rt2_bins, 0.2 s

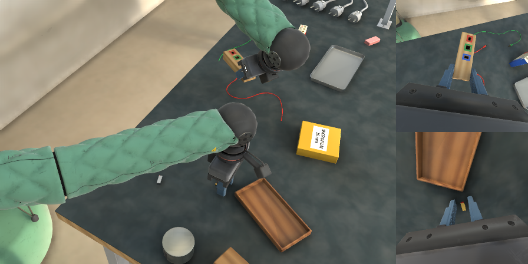R 953 171 12, -3 0 -100, -4 -100 0, 28. L 888 445 128, -52 39 -77, 60 80 0, 36. Camera 1133 -367 811, -29 61 -74, 90 44 2

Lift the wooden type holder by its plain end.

0 128 129 128 128 128 128 255 128 128 128 128 128 128 255
